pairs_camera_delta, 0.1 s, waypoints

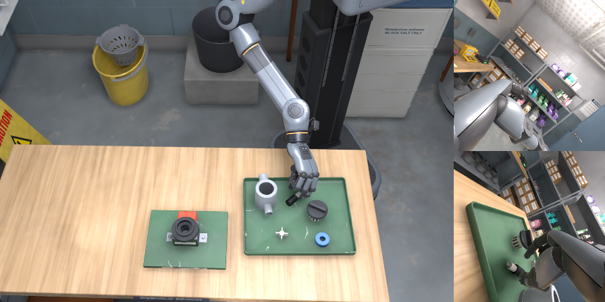R 198 110 1354, -28 82 50, 45 57 -69, 16, tips 17 24 124, 25 69 125, 6 44 75, -13 40 67. L 619 -149 981, -81 54 -21, -57 -65 51, 96, tips 17 13 122, 29 -106 123, 6 -107 125, -18 -107 121. Base. Camera 1222, -2 -58 -81

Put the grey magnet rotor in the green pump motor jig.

R: position x=+4 y=-2 z=+4 rotation rx=-5.0 ry=-3.6 rz=+3.3 grip=-1 thumb thumb_x=+0 thumb_y=+0 thumb_z=+0 index index_x=+0 index_y=-1 index_z=+0 middle middle_x=+0 middle_y=+0 middle_z=+0 ring ring_x=+0 ring_y=+0 ring_z=-1 | L: position x=+0 y=+0 z=+0 middle middle_x=+0 middle_y=+0 middle_z=+0 | base forward=+0 left=+0 turn_left=+0.0
